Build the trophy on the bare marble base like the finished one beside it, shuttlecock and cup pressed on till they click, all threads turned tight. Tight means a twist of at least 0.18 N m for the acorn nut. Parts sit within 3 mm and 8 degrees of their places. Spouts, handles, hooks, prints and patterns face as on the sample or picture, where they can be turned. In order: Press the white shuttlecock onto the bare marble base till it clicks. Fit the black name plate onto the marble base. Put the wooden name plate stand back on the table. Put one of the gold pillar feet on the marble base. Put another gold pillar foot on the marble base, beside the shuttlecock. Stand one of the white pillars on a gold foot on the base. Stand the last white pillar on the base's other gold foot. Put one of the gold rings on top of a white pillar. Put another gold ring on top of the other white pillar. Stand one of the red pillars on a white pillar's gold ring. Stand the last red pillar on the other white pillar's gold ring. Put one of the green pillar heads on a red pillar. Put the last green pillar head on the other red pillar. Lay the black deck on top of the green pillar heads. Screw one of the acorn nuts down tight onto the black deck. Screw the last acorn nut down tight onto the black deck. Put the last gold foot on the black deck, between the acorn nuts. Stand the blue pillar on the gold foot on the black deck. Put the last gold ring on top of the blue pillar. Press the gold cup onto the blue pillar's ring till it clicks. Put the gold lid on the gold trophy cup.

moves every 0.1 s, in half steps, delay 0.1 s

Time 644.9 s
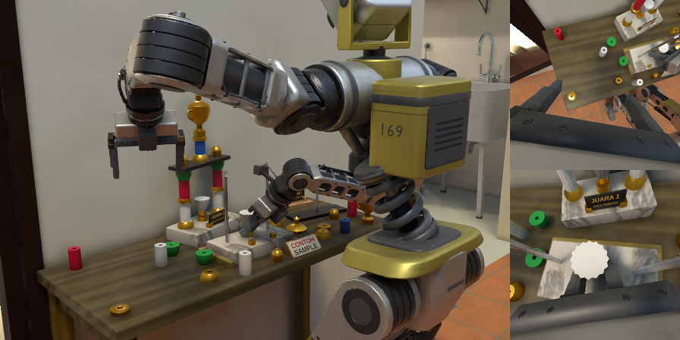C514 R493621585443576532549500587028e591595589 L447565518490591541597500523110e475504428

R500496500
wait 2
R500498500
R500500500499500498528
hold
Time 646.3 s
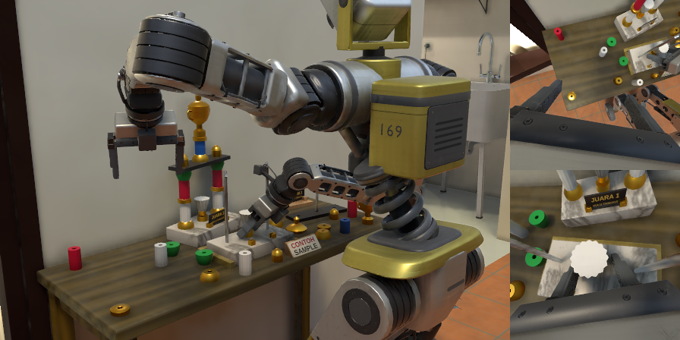C514 R495620585444577531549500587056e592596589 L447565518490591541597500523110e475504428

R567474483e549496508
R571478501
R568484524
R563490553
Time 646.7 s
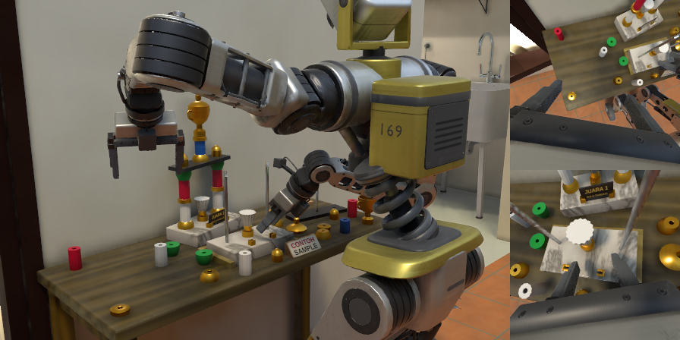C514 R508615582444576532549500587056e602595591 L447565518490591541597500523110e475504428

R556492576500502500500
R545494594500504500500
R536492602500504500537
R525490607500504500500e542442554
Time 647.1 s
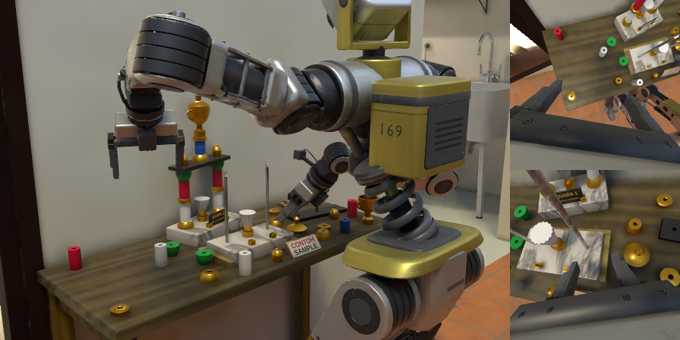C514 R520613597444577532550500587056e618587600 L447565518490591541597500523110e475504428

R519488608500506500500
R515490610500508500500
R513492609500508500500
R509494611502510499500
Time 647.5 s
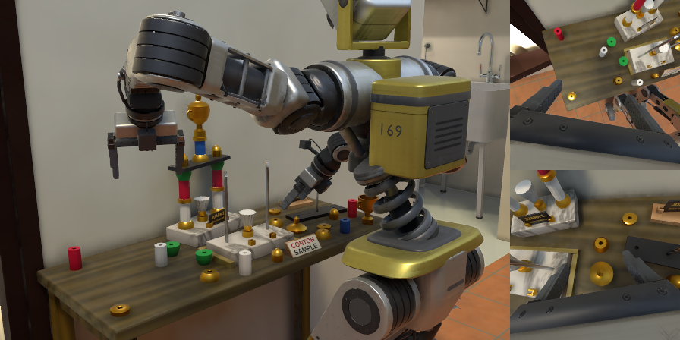C514 R525611620446577534553500585093e626576609 L447565518490591541597500523110e475504428

R509496611500512500500
R509498611500514500500
R509500611500514500500
R508504610500514500500
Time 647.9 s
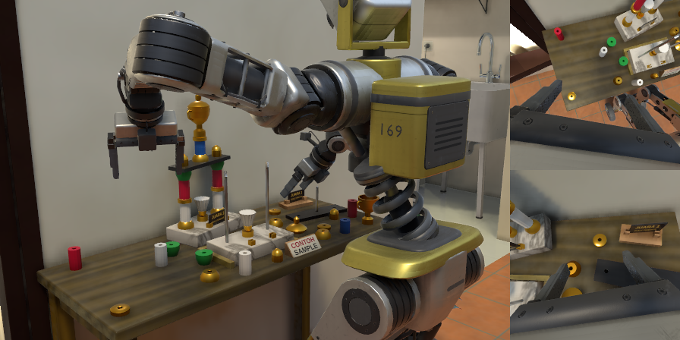C514 R527610644449577539560500580093e627570614 L447565518490591541597500523110e475504428

R510508609502516499500
R507512601502514499500
R507516589500512500500
R506522564500510500500
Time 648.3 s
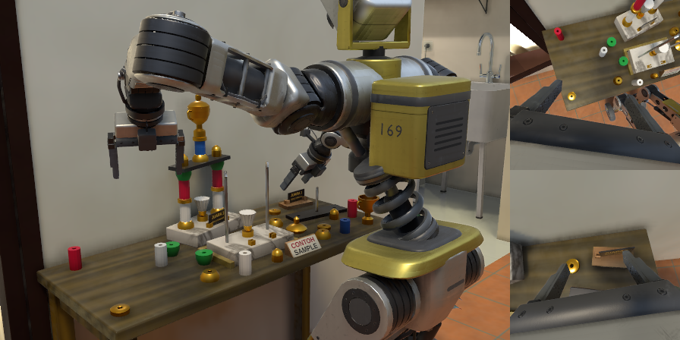C514 R529612667453577544568500573093e622568618 L447565518490591541597500523110e475504428

R504522537
R500514516503504501500
hold
R500502500500500500500
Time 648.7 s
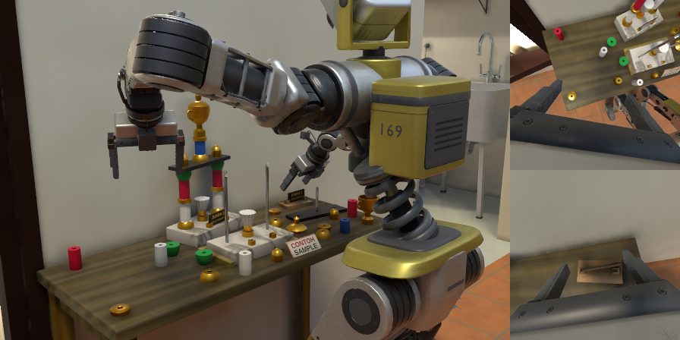C514 R530616677456577546572500569093e618569618 L447565518490591541597500523110e475504428

hold
hold
R500510500500502500500
R499522498
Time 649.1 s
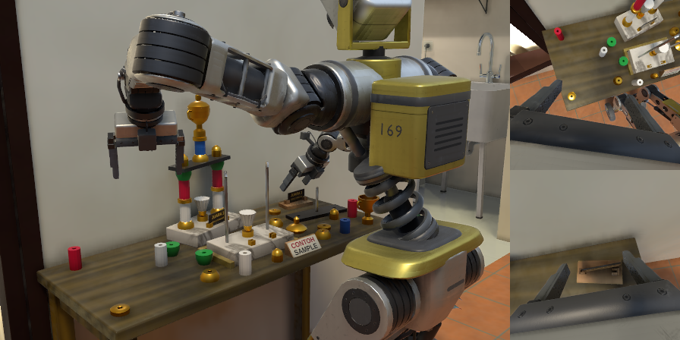C514 R530616677456577546572500569093e618570618 L447565518490591541597500523110e475504428

R499530498
R500528500
R502522499
R499516498
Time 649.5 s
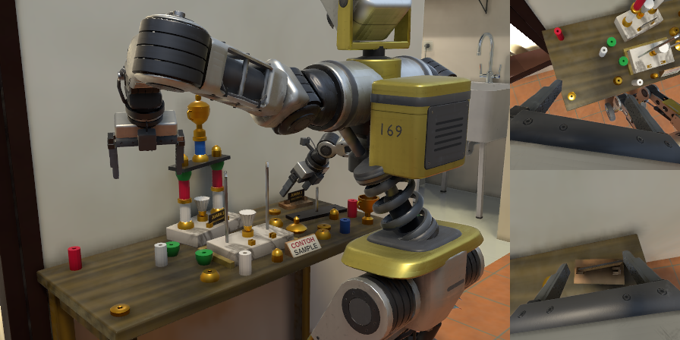C514 R530621677456577547573500569093e617572617 L447565518490591541597500523110e475504428

hold
R500504500
hold
R500500500500500500475
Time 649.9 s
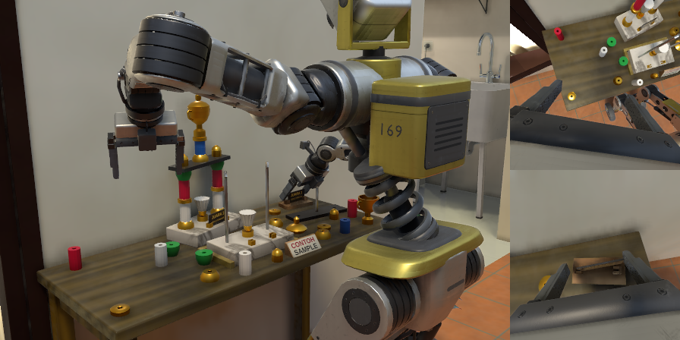C514 R529623676456577547573500569093e617572617 L447565518490591541597500523110e475504428

hold
R500498500
hold
hold
R500500500500500500492
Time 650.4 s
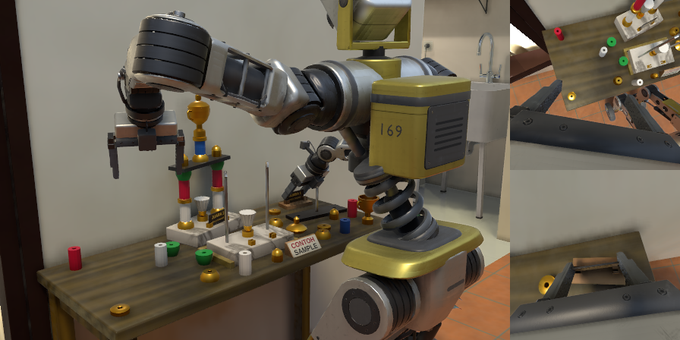C514 R530623676456577547573500569074e617572617 L447565518490591541597500523110e475504428

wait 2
R501488497
R500474493
R499462479e513484506
R497458460
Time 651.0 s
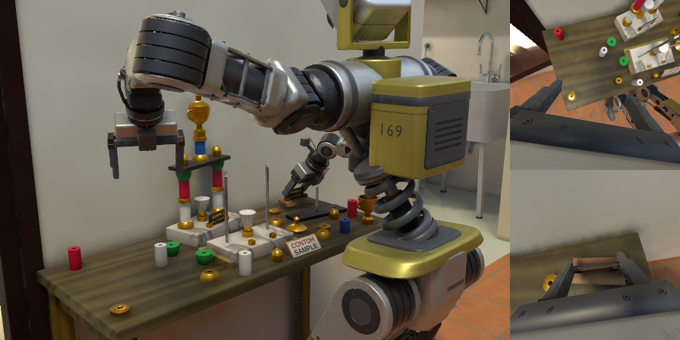C514 R530620675456577547573500569074e618572617 L447565518490591541597500523110e475504428

R496460432
R495468412
R494476398
R494486394
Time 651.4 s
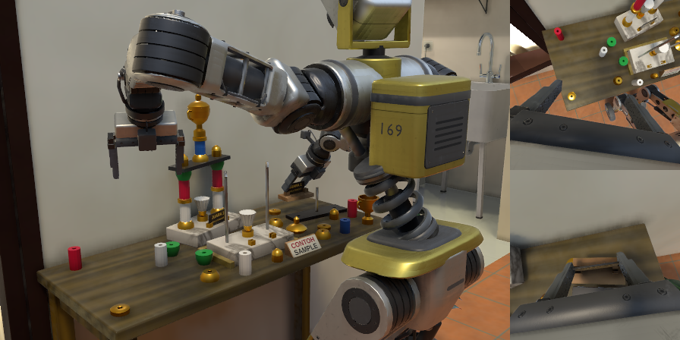C514 R529612660456576547573500569074e622570616 L447565518490591541597500523110e475504428

R493492392
R493494392
R495496391
R495498391
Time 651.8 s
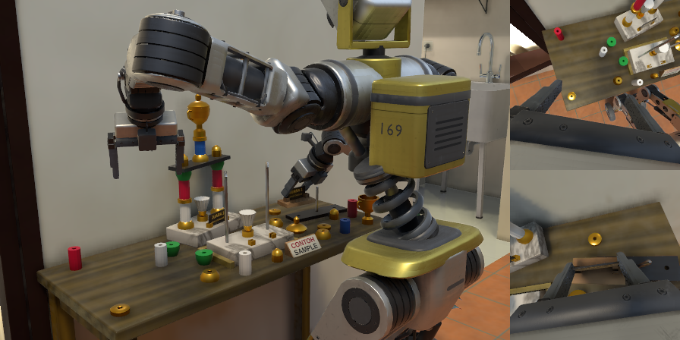C514 R527610636456576547573500569074e623575611 L447565518490591541597500523110e475504428

R493500392e481536472
R490500391
R486500392
R481500392
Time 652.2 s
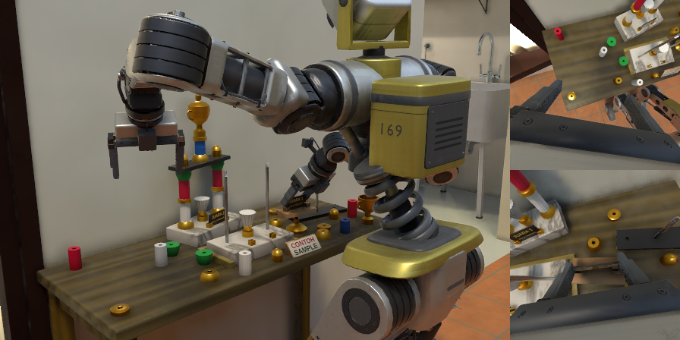C514 R525610613456576547573500569074e619583605 L447565518490591541597500523110e475504428

R472498396
R460496400
R447496408e414536447
R437498416500502500500e408526448
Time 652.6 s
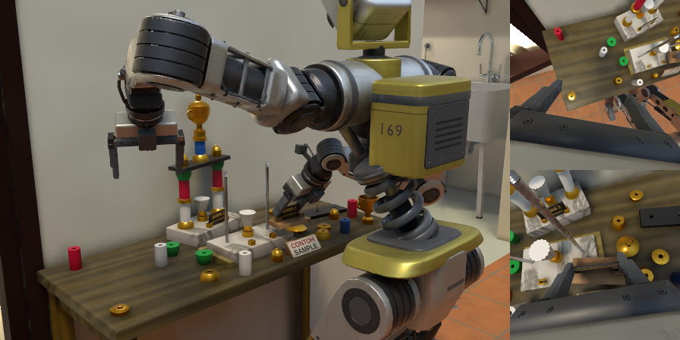C514 R518609591456577547573500569074e606593593 L447565518490591541597500523110e475504428

R435502427e413518450
R440506443e429510456
R457514463498500501500e457504472
R474520481
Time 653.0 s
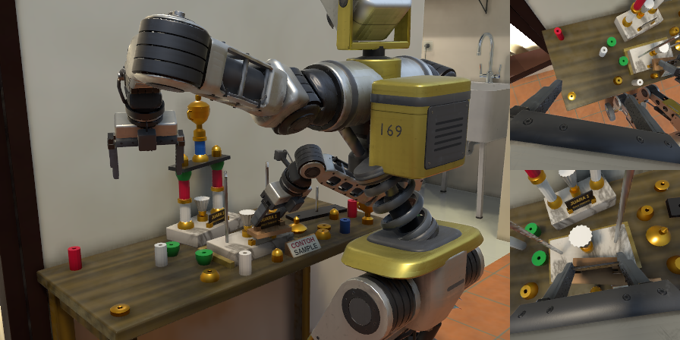C514 R505610577457577548574499568074e588598583 L447565518490591541597500523110e475504428

R489514493
R497506499500500500500
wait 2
R500508500
R500510500499498498500
R498514501498496497500
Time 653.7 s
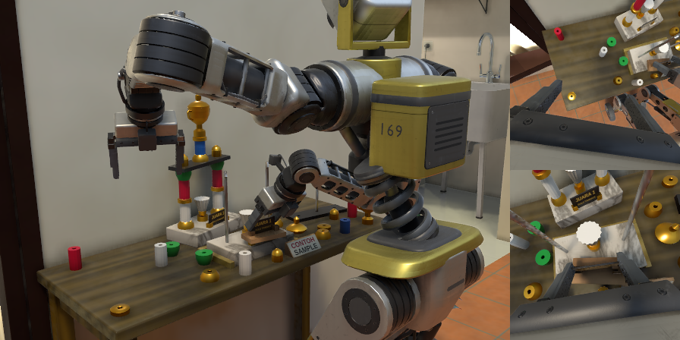C514 R503612576456576548574500567074e585598580 L447565518490591541597500523110e475504428

R499518503496494498500
R499520503498496497500
R501522502498496497500
R501526502
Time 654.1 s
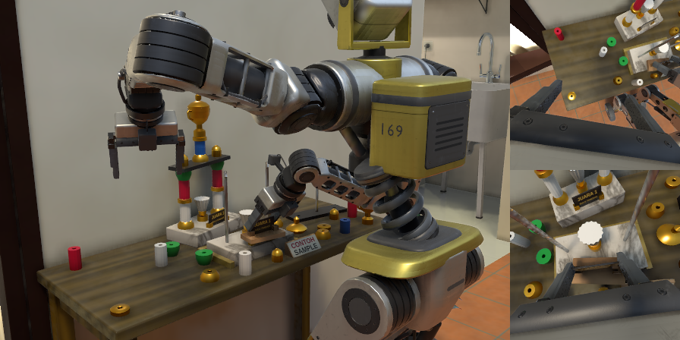C514 R502612576456576547572500569074e586597581 L447565518490590541597500523110e475504428

R501530502
R501534502
R501536502
R501538502
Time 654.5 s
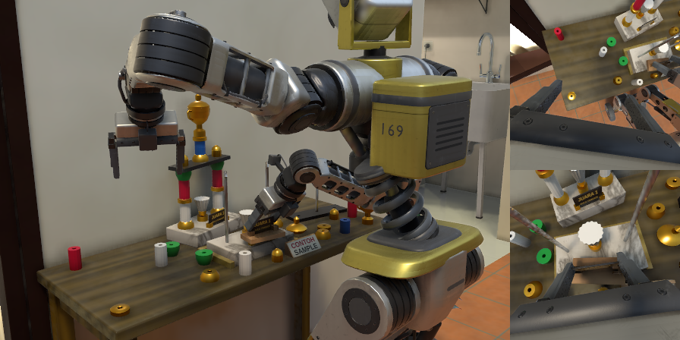C514 R502612575455576547572500569074e586597581 L447565518490590541597500523110e475504428

hold
hold
R500536504
R499534505
R500534504
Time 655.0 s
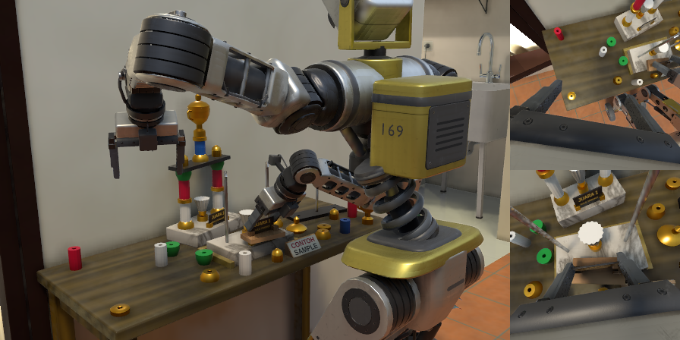C514 R502612575455576547572500570074e586598581 L447565518490590541597500523110e475504428

R501534506
R503534505
R504534502
hold
R503534501
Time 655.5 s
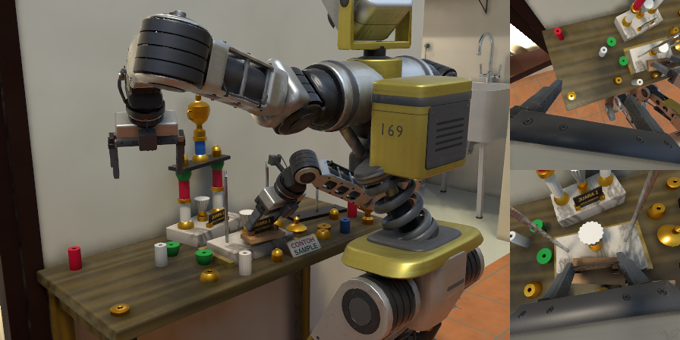C514 R502612575455576547572500570074e586598581 L447565518490590541597500523110e475504428

hold
R500534500
R498534501
hold
R499536503
R502538503
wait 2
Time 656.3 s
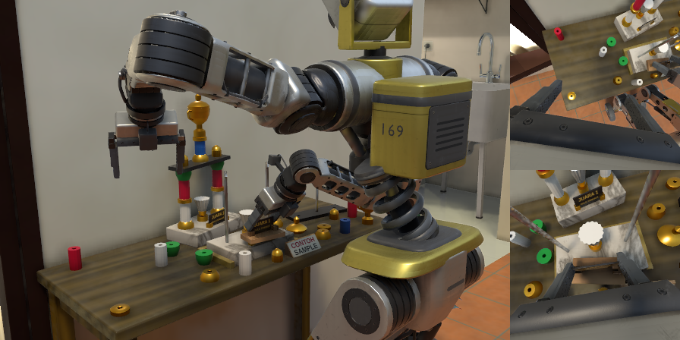C514 R502612575455576547572500570074e586598581 L447565518490590541597500523110e475504428

R501532502
R501526502
R501522502
R501518502
hold
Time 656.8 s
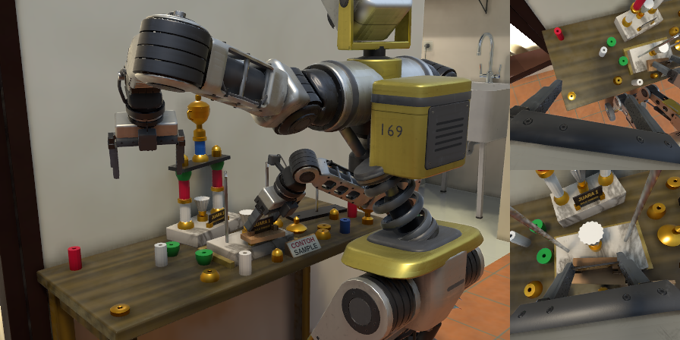C514 R502612576455576546572500570074e586598581 L447565518490591541597500523110e475504428

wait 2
R501518502498498497500
R501520502496496498500
hold
R501524502
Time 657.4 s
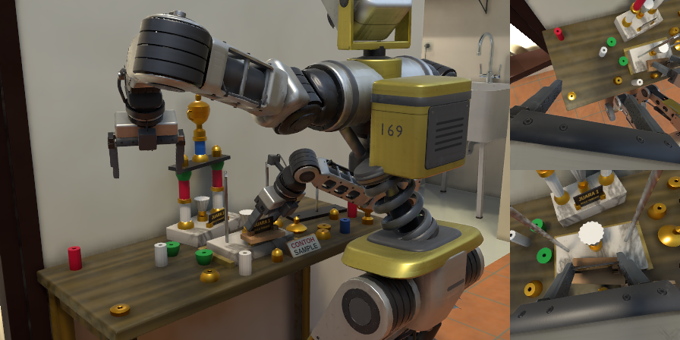C514 R502612576455577546571500570074e586598581 L447565518490590541597500523110e475504428

R501528502
R501532502
R502534503
R502536503495498496500
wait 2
R500534504
